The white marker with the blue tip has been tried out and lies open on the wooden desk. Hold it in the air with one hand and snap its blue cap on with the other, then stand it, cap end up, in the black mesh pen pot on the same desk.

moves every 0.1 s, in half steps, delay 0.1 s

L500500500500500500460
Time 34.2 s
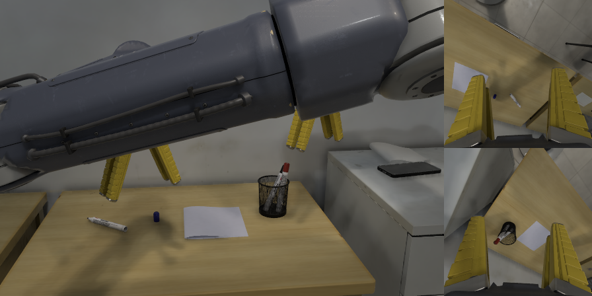C517 R552571492500600500422500438110e638512495 L455580447500600500422500438110e432531364

L492506516500498500460
L479516542502494501460
L469526567505490503500
L460530582507486504500
L456534589507486504460
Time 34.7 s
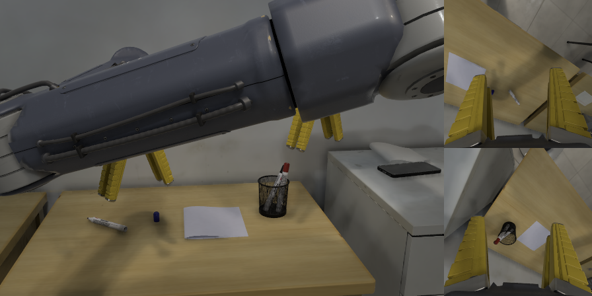C517 R552571492500600500422500438110e638512495 L449585459499600502426501432095e435535373

L456536589507486504460e535538566
L458540589509486504460
L458544589510486506467
L457548587508486506500
L459550586508484506500
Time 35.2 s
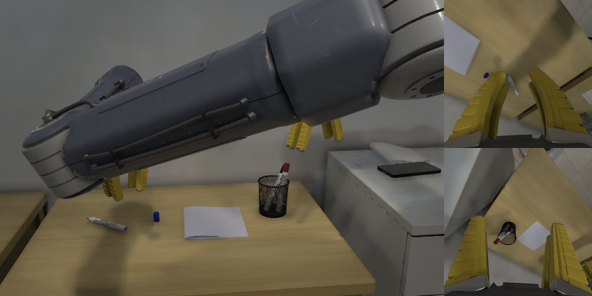C517 R552571492500600500422500438110e638512495 L438596483496600507435503424037e446543393

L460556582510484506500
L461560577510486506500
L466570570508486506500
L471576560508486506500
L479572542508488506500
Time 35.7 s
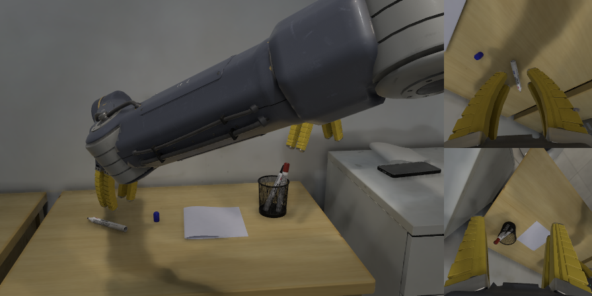C517 R552571492500600500422500438110e638512495 L429614502492599512446506416037e461545414

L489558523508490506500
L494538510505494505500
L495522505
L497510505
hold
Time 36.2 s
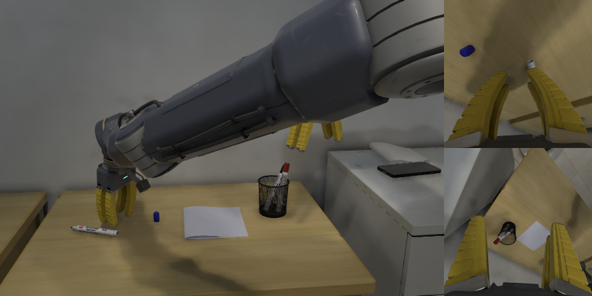C517 R552571492500600500422500438110e638512495 L427623505489598514450507414037e467546420

hold
hold
L494500493501490498500
L490498486501480494500
L485498479500474492500
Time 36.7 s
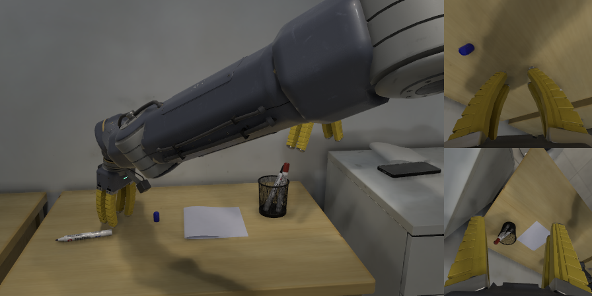C517 R552571492500600500422500438110e638512495 L426623504490598514456509410037e466547418

L485496479500470492500
L484498475500470492500
L484498475500470492500
L486500475500468490500
L486500477500468490500
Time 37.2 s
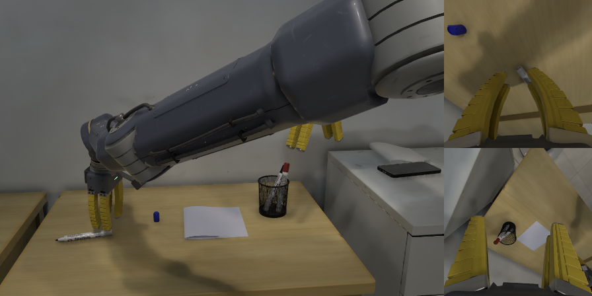C517 R552571492500600500422500438110e638512495 L422622498494599512484511402037e463547415

L484502477500468492500
L486502477500470492500
L491502482500476492500
L495500489501484494500
L497504497500492498500
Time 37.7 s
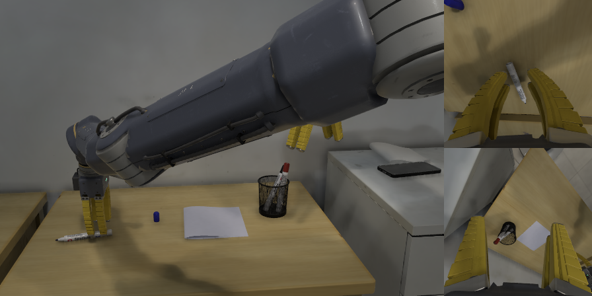C517 R552571492500600500422500438110e638512495 L419623493499599511509511401037e461547412

L498508499500496500500
hold
hold
hold
L499500513500496502500
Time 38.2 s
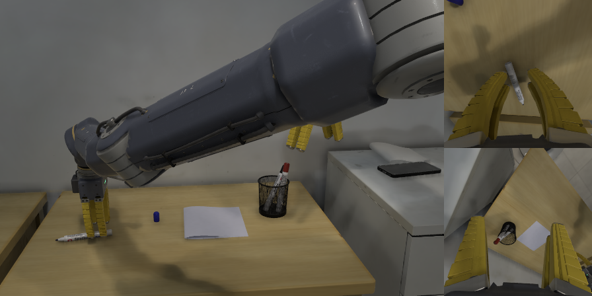C517 R552571492500600500422500438110e638512495 L418624492499599511510511401037e461547412

L499502523502490501500
L501510522502488501500
L499520513503486503500
L499524506503486503500
L499526502503488503500
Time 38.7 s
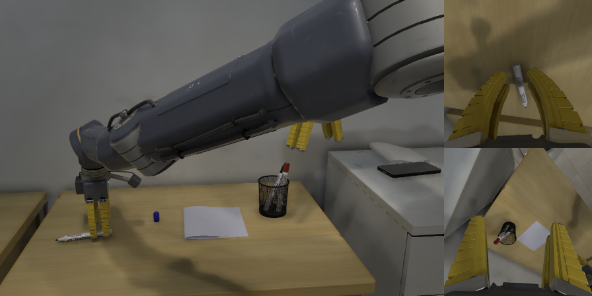C517 R552571492500600500422500438110e638512495 L418627496496599513521514403037e465546418

L498524500503490503500
L500522500502490501500
L500516500502492501500
L500514502500496502462
hold
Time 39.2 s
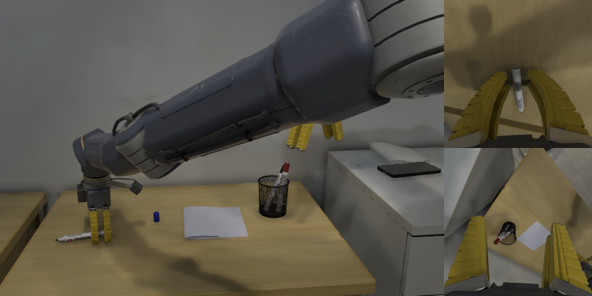C517 R552571492500600500422500438110e638512495 L418631496493599514528515405038e467547419

hold
hold
hold
hold
hold
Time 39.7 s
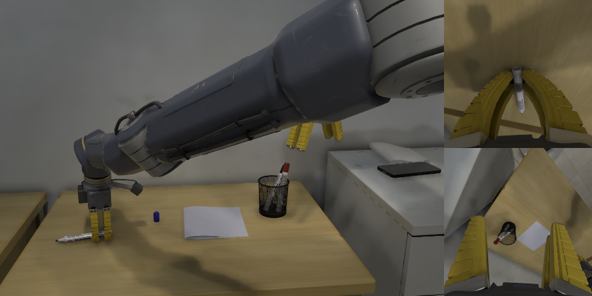C517 R552571492500600500422500438110e638512495 L418631496493599513528515405014e468546420

hold
L500508502
hold
hold
R500502500500498500460 L510494500500502500500
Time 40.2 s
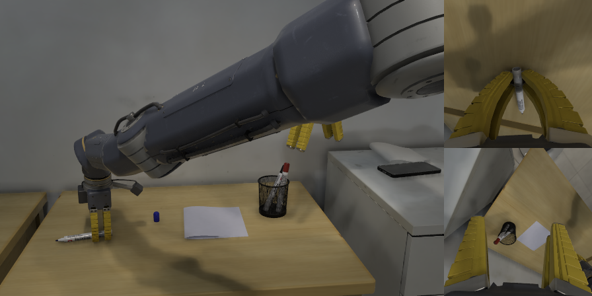C517 R552571492500600500422500438110e638512495 L418631496493599514528515405014e467547419

R500504502500496500460 L524480496500504500500
R502504500500492500460 L545472489498506500500e462530435
R504504499500490500500 L562470485498510499500
R506506501500490500500 L584474482496514499500
R506508501500490500460 L598476478496514499500
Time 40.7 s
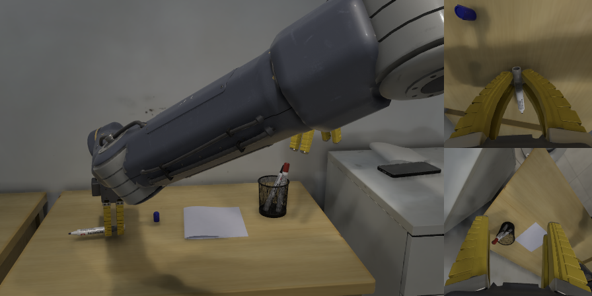C517 R553572492500600500426500433089e639514495 L432625494493599513521514403013e459555404

R506508501500488500460 L607482476493514498500
R504508501500486500460 L607488474493514498500
R504506501500486500500 L607492476493516498500
R506508501500488500500 L607494476493516498500
R506508501500488500500 L608496478493516498500
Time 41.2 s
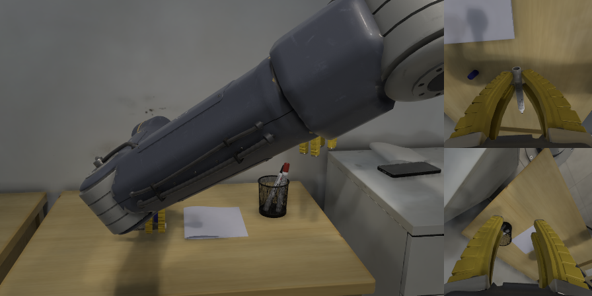C517 R554574492500600500435500424045e640516495 L460622487495599509508510401013e458561396

R506508501500488500500 L608498478493514498500
R504508501500488500500 L609502475493514498500
R504508501500488500500 L609502475493516498500
R504506501500486500500 L607506476494516499500
R504506499500486500500 L608510478494514499500
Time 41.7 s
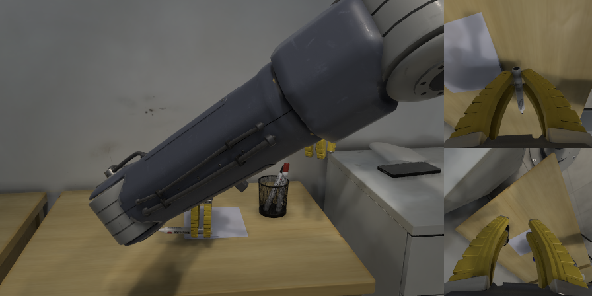C517 R556576493500600500444500417037e642519494 L489622481496600505494505400013e462565396

R506508499500488500500 L608514478496514499500
R506508501500488500500 L603518477496516499500
R504508501500488500500 L590522480496514499500
R502506501502492500500 L570526485496510499500
R502504501502494500500 L545524491496506499500
